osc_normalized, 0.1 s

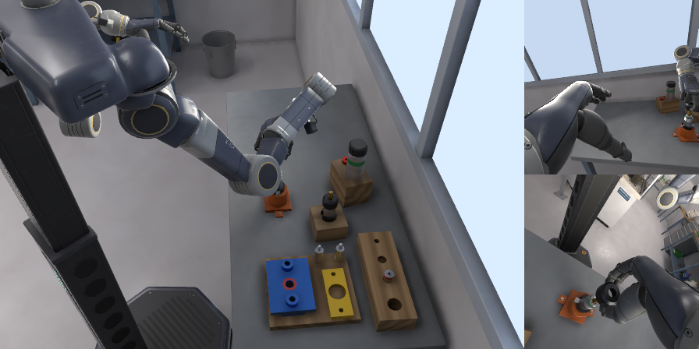R 441 -169 196, 0 0 -100, -75 67 0, 34, tips 15 21 124, 24 70 126, 6 71 125, -10 43 56, -22 42 51. L 403 231 381, 21 -61 -76, -87 23 -43, 96, tips 15 12 123, 21 -106 124, 4 -106 125, -13 -107 122, -28 -104 102. Base. Camera -222 -862 1085, 47 53 -71, 73 -68 -3

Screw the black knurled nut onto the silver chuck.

[0.006, -0.005, 0.000, 0.002, 0.003, 0.011, 0.59, 0.000, 0.000, 0.000, 0.000, 0.000, 0.000, 0.000, 0.000, 0.000, 0.000, 0.000, 0.000, 0.000, 0.000, 0.000, 0.000, 0.000, 0.000, 0.000, 0.000, 0.000, -1.00, 0.000, 0.000, 0.000, 0.000, 0.000, 0.000, 0.000, 0.000, 0.000, 0.000, 0.000, 0.000, 0.000, 0.000, 0.000, 0.000, 0.000, 0.000]
